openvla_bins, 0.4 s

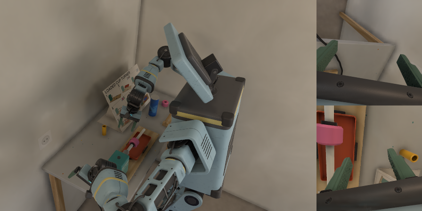R -183 123 1409, -34 81 48, -94 -30 -15, 66. L -338 345 1095, -63 47 62, -71 -67 -22, 110. Base. Camera 1135, 14 -78 -61

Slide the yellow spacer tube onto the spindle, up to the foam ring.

104 120 138 181 113 121 152 128 128 128 128 128 128 255 128 128 128
